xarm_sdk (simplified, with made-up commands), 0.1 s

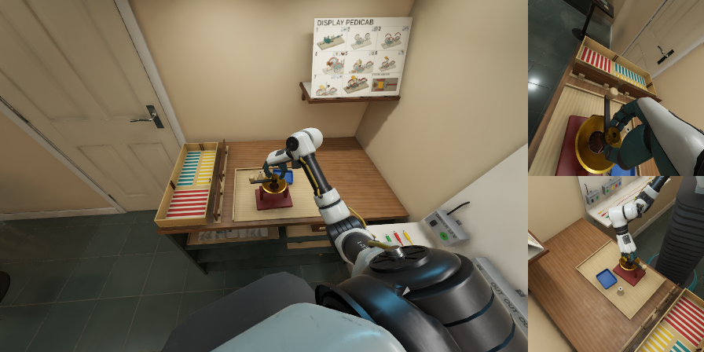R 497 -283 1001, -1 0 -100, 68 74 -1, 31, tips 15 23 124, 23 69 125, 6 69 125, -10 42 56, -22 42 51. Camera 63 -38 1551, 61 -27 -74, -41 -91 0
arm.set_servo_cartesian([496.6, -283.4, 1001.1, -179.5, -0.1, 137.4])
arm.set_gripper_position(273)
arm.move_thumb(15.3, 23.4, 124.4)
arm.move_index(23.2, 69.4, 125.4)
arm.move_middle(6.3, 69.0, 125.2)
arm.move_ring(-10.1, 42.3, 55.9)
arm.move_little(-22.1, 41.5, 50.9)

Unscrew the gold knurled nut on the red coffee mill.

arm.set_servo_cartesian([496.5, -282.2, 1000.6, -179.8, 0.2, 108.9])
arm.set_gripper_position(279)
arm.move_thumb(15.0, 23.6, 124.3)
arm.move_index(23.1, 69.1, 125.3)
arm.move_middle(6.3, 69.9, 125.3)
arm.move_ring(-10.1, 40.3, 62.9)
arm.move_little(-21.1, 39.5, 56.9)
